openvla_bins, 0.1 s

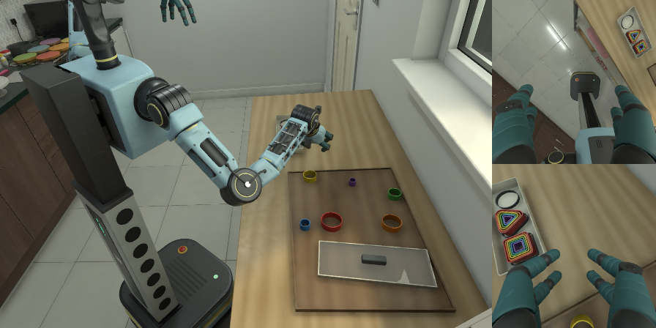R 255 -75 1200, 36 29 89, 87 22 -43, 38, tips 19 -27 131, 19 27 131, -19 27 131, -19 -27 131. L -250 -538 1241, 10 79 60, 73 35 -59, 112, tips 19 66 131, 19 -66 131, -19 -66 131, -19 66 131. Base. Camera 775, -10 -79 -60

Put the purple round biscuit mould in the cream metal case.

141 137 113 131 144 137 38 128 135 125 128 116 124 128 116 124 128 139 124 128 128 128 128 128 128 255 128 128 128 128 128 128 128 128 128 128 128 128 128 128 128
